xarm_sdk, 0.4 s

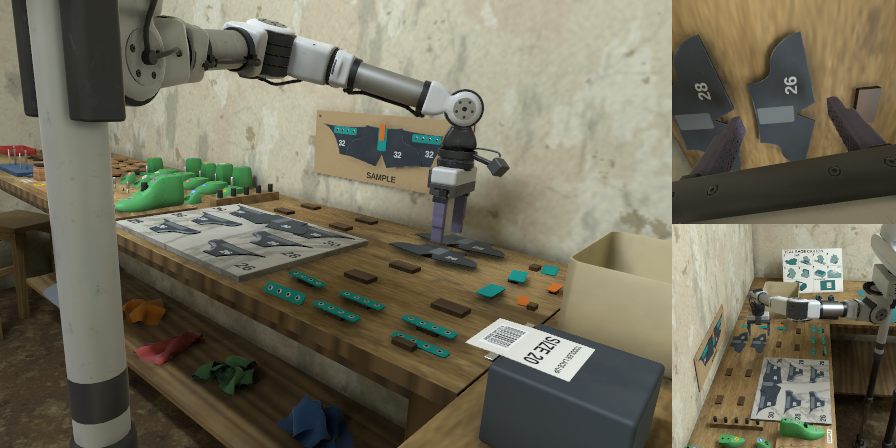R 759 -244 57, 0 1 -100, -100 1 0, 88. Base. Camera -103 -539 280, 82 52 -24, 54 -84 6
arm.set_servo_cartesian([758.6, -243.8, 56.9, 179.7, 0.5, -90.7])
arm.set_gripper_position(682)
base.move(0.0, 0.0, 0.0)

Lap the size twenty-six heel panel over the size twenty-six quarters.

arm.set_servo_cartesian([759.7, -246.2, 48.8, 180.0, 0.2, -90.7])
base.move(0.1, 0.0, 0.0)
